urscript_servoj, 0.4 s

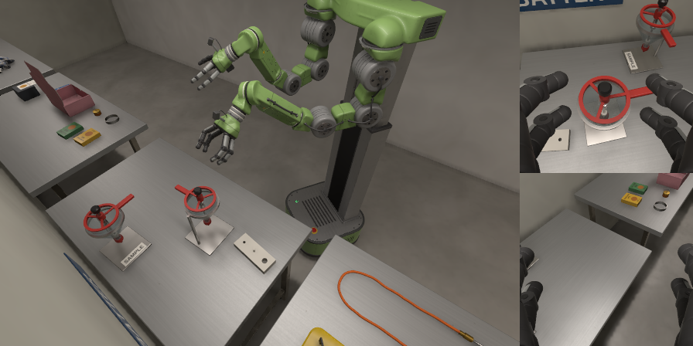R joints -18 -2 75 75 107 117 -110, 622 -169 539, 79 -32 -52, -38 -93 0, 126, tips 19 -74 146, 18 74 146, -18 74 147, -18 -74 146. L joints -12 -4 73 58 125 96 -93, 685 186 428, 75 29 -60, 36 -93 1, 71, tips 19 43 147, 18 -43 147, -18 -43 146, -18 43 146. Torso joints 770. Base. Camera 738 919 1073, -21 -65 -73, -94 34 -4
servoj([-0.3088, -0.0338, 1.3007, 1.3156, 1.8718, 2.0496, -1.9131]) # right
rq_move(0) # right
set_thumb([0.019, -0.074, 0.146]) # right
set_index([0.018, 0.074, 0.146]) # right
set_middle([-0.018, 0.074, 0.147]) # right
set_ring([-0.018, -0.074, 0.146]) # right
servoj([-0.2016, -0.0696, 1.2747, 1.0203, 2.1803, 1.6695, -1.6171]) # left
rq_move(112) # left
set_thumb([0.019, 0.043, 0.147]) # left
set_index([0.018, -0.043, 0.147]) # left
set_middle([-0.018, -0.043, 0.146]) # left
set_ring([-0.018, 0.043, 0.146]) # left
set_torso([0.770])
set_base([0.000, 0.000, 0.0000])

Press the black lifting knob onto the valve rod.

halt
